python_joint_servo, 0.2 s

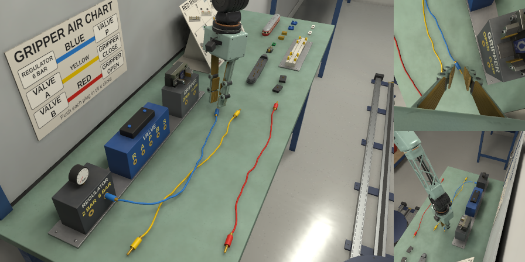R joints 65 48 101 15 33 -92, 407 -690 61, 12 7 -99, 25 -97 -4, 30. Torso joints 227. Base. Camera 916 181 750, -34 -69 -64, -90 44 0
arm.servo_j([1.131, 0.836, 1.771, 0.264, 0.568, -1.610])
arm.gripper.move(0.030)
torso.move(0.227)
base.move(0.000, 0.000, 0.000)

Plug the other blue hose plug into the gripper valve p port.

arm.servo_j([1.128, 0.830, 1.788, 0.268, 0.540, -1.446])
